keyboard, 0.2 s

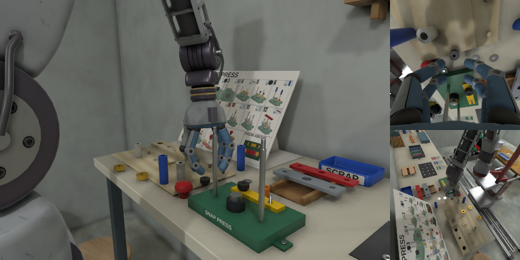R 26 224 609, 5 99 -13, 93 0 37, 35, tips 18 -26 147, 18 25 146, -18 26 146, -18 -25 146. Camera 1104, -1 22 97, 100 2 0

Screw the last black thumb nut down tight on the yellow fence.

> d1 f4 w1 q4
